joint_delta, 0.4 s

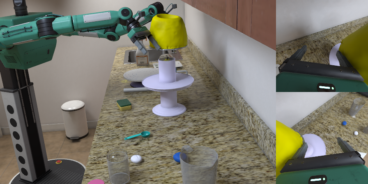R joints 100 -1 -99 36 -110 63 49, 924 -37 358, 68 -11 -73, -11 -99 4, 106. L joints 80 16 -36 44 -146 72 9, 945 284 355, 68 -1 -73, -5 -100 -4, 106. Torso joints 778. Base. Camera 1603 -1369 687, -47 81 -34, 88 48 -8

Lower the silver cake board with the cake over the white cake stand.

R503505510520506487510504 L497498510513517500502504 B510493482
